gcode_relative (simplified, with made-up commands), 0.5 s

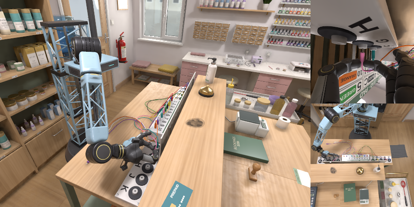R 871 -244 68, 40 82 -41, -90 44 0, 4, tips 0 -15 158, 30 95 176, 0 12 160, -30 95 176. Camera 1167 -727 682, -46 72 -52, 83 56 4

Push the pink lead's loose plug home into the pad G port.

G91 G1 X-5.3 Y-9.2 Z-4.4 A1.8 B-0.9 C4.3 S0.0
